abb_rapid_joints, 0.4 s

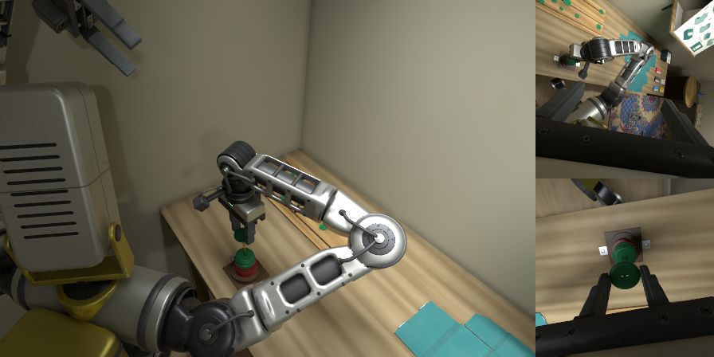R joints 126 52 -92 127 -57 98 -71, 295 -175 159, 0 0 -100, 55 84 0, 42. L joints 157 7 -77 39 -25 102 -134, 226 -44 581, 1 -71 -70, -54 -60 59, 110. Torso joints 230. Base. Camera -181 -378 754, 73 22 -64, 29 -96 0
T_ROB_R: MoveAbsJ [125.9,52.4,-92.2,126.9,-56.9,97.7,-70.5], vmax, fine, tool0;
T_ROB_R: g_MoveTo 42.3;
T_ROB_L: MoveAbsJ [157.2,6.8,-76.8,39.4,-25.4,102.3,-134.0], vmax, fine, tool0;
T_ROB_L: g_MoveTo 110.0;
Set_torso [230.0];
Set_base [0.0,0.0,0.0];

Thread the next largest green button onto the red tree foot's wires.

T_ROB_R: MoveAbsJ [124.3,52.9,-92.9,128.5,-58.8,96.2,-70.0], vmax, fine, tool0;
T_ROB_R: g_MoveTo 36.4;
Set_base [-0.1,0.0,0.0];
